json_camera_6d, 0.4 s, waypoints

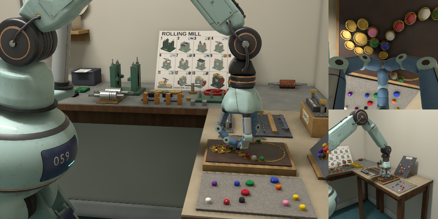R 186 90 958, 1 97 24, 92 9 -39, 6, tips 0 -11 132, 9 5 132, -10 5 132. Camera 367, -1 -97 -25
{"arm": {"position": [0.186, 0.090, 0.958], "rotation": [0.400, -0.227, 0.888, 0.917, 0.090, -0.390], "gripper": 0.006, "thumb": [0.000, -0.011, 0.132], "index": [0.009, 0.005, 0.132], "middle": [-0.010, 0.005, 0.132]}}

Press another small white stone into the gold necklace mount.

{"arm": {"position": [0.186, 0.093, 0.967], "rotation": [0.439, -0.230, 0.868, 0.898, 0.104, -0.427], "gripper": 0.000, "thumb": [0.000, 0.001, 0.123], "index": [-0.006, -0.005, 0.119], "middle": [0.005, -0.004, 0.119]}}
